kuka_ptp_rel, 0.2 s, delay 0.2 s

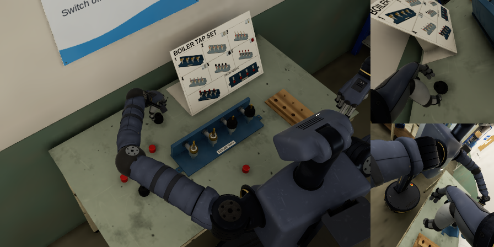R joints 149 96 -109 124 -32 109 124, 230 -330 1092, 0 0 -100, -34 94 0, 53, tips 15 13 124, 24 81 125, 6 81 125, -10 40 66, -22 39 60. L joints 92 35 -107 63 121 -45 -39, 680 191 859, 1 0 -100, -59 80 0, 53, tips 16 -13 124, 23 -81 126, 7 -81 126, -10 -40 66, -21 -39 60. Torso joints 619. Base. Camera -253 512 2139, 53 -25 -81, -43 -90 0

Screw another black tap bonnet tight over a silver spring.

R: GRIP(53.6)
L: PTP_REL {A1 -2.58, A2 -0.62, A3 0.70, A4 -1.15, A5 -0.50, A6 1.35, A7 -1.09}
L: GRIP(53.4)
